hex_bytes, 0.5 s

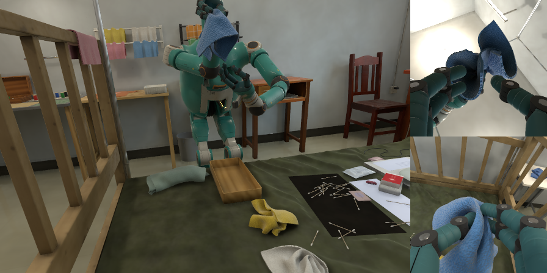R 31 -123 782, 2 46 -89, -95 -27 -16, 1, tips 0 -8 142, 12 10 145, -12 10 147. L 82 42 843, -53 -71 -47, 66 0 -75, 30, tips 0 24 145, 12 -23 147, -12 -23 147. Base. Camera 597, -2 32 95, 100 6 0

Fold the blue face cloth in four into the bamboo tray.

800800800800800800FFF80080080080080080080080080074680699A800800800C23800800800800800800800800800800800800
